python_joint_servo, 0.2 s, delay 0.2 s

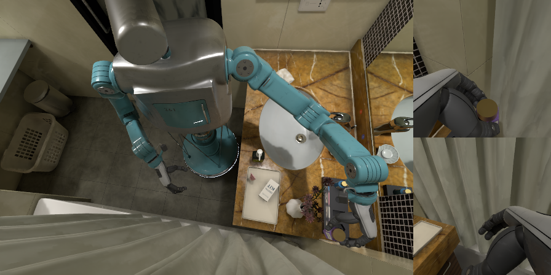R joints -3 16 -26 131 18 -64 57, 362 -33 970, 2 70 -71, 99 -9 -7, 64, tips 15 7 124, 22 86 126, 4 86 125. L joints 40 50 4 89 50 -79 54, 572 475 1167, 40 -50 -77, -73 -68 6, 32, tips 15 -18 124, 20 -65 125, 4 -65 125. Torso joints 399. Base. Camera 505 188 1880, -34 -12 -93, 2 99 -13
right.servo_j([-0.056, 0.287, -0.457, 2.286, 0.306, -1.121, 0.989])
right.gripper.move(0.064)
right.move_thumb(0.015, 0.007, 0.124)
right.move_index(0.022, 0.086, 0.126)
right.move_middle(0.004, 0.086, 0.125)
left.servo_j([0.693, 0.866, 0.065, 1.550, 0.869, -1.374, 0.941])
left.gripper.move(0.032)
left.move_thumb(0.015, -0.018, 0.124)
left.move_index(0.020, -0.065, 0.125)
left.move_middle(0.004, -0.065, 0.125)
torso.move(0.399)
base.move(0.000, 0.000, 0.000)

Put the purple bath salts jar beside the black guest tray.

right.move_thumb(0.015, 0.006, 0.124)
right.move_middle(0.004, 0.086, 0.126)
left.servo_j([0.578, 0.872, 0.154, 1.321, 0.880, -1.142, 0.754])
left.gripper.move(0.017)
left.move_thumb(0.017, -0.046, 0.117)
left.move_index(0.020, -0.047, 0.119)
left.move_middle(0.005, -0.056, 0.122)
